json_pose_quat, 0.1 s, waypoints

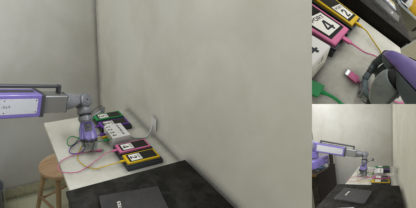R 587 77 10, 6 6 -100, -12 -99 -7, 0, tips 17 41 103, 20 52 102, 7 33 73, -8 29 66, -17 31 58. Base. Camera 263 -1152 781, 42 82 -39, 89 -45 3
{"arm": {"position": [0.587, 0.077, 0.010], "rotation": [0.033, -0.997, 0.063, -0.028], "gripper": 0.000, "thumb": [0.017, 0.041, 0.103], "index": [0.020, 0.052, 0.102], "middle": [0.007, 0.033, 0.073], "ring": [-0.008, 0.029, 0.066], "little": [-0.017, 0.031, 0.058]}, "base": [0.000, 0.000, 0.000]}

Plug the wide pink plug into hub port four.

{"arm": {"position": [0.588, 0.078, 0.009], "rotation": [0.023, -0.993, 0.116, -0.023], "thumb": [0.017, 0.037, 0.104], "index": [0.019, 0.058, 0.103], "middle": [0.007, 0.034, 0.079], "ring": [-0.009, 0.030, 0.073], "little": [-0.017, 0.032, 0.066]}}
